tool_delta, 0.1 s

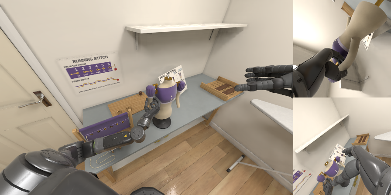R 267 127 233, -60 41 68, 74 -3 67, 96, tips 15 -12 123, 21 106 124, 4 106 125, -13 107 122, -28 104 102. L 23 395 463, -19 -33 93, -98 1 -20, 24, tips 15 -27 124, 24 -66 126, 6 -67 125, -10 -42 56, -22 -42 51. Base. Camera 690, 0 63 77, 100 0 0

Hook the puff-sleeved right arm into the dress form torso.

R500500500500500500500 L504501499500501500486t504465485i497519494m499516493r500500501l500500500 B500500500
